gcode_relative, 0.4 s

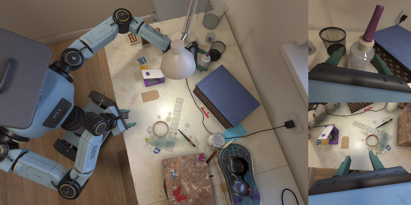R 392 149 221, 30 49 -82, 84 -53 -1, 55. L 557 647 95, 83 37 -42, 40 -91 0, 88. Camera 573 52 1099, -14 23 -96, 86 51 0

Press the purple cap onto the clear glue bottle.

T2 G91 G1 X-36.3 Y-16.7 Z30.1
